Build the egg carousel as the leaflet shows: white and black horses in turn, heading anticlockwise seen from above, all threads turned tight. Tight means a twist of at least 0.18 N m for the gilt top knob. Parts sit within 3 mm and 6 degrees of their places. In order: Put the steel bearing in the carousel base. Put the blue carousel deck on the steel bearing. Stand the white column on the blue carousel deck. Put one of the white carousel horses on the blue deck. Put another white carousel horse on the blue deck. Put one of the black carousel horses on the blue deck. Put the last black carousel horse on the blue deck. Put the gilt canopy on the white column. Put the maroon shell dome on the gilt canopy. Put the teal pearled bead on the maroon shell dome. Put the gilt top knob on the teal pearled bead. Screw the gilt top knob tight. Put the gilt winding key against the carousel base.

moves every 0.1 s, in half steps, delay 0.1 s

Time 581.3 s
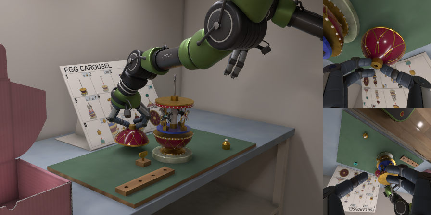C513 R547542543466594503492500400035t500474630i512526631m488525630e647511511 L473584545515589544401516501013t500515628i512482631m488489628e535504457

L480418404t500498499i500506497
L500402419t500499500m500498501
R502500500 L521392432t500499500i500505498
L538386447t500499500i500504498m500497501
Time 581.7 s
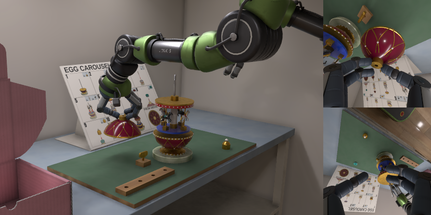C513 R546542543466594503492500400035t500474630i512526631m488525630e647511511 L469569527515588544401516501014t500517629i512482631m488487629e543510443

L548382457
L551382465500498500500
L554382469
L556382470
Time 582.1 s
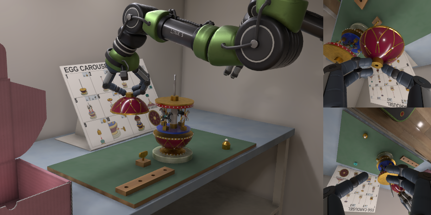C513 R546542543466594503492500400035t500474630i512526631m488525630e647511511 L475551520514588544401516500016t500517630i512482631m488485630e549511438

L561384476t500497498m500501500
L570390492i500505498
L577400513
L583428547
